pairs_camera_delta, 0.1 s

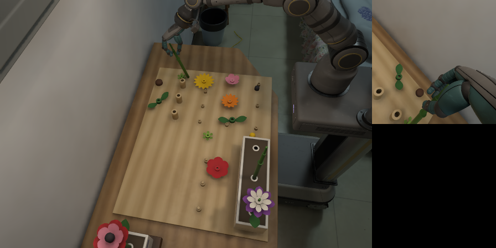R -44 -269 989, 15 64 75, -99 7 14, 13, tips 12 27 104, 18 52 105, 4 52 105. Base. Camera 878, -7 -53 -85

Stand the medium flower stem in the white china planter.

position x=+4 y=+4 z=-1 rotation rx=-0.3 ry=+1.5 rz=-0.3 grip=+1 thumb thumb_x=+0 thumb_y=+0 thumb_z=+0 index index_x=+0 index_y=+0 index_z=+0 | base forward=+0 left=+0 turn_left=+0.0
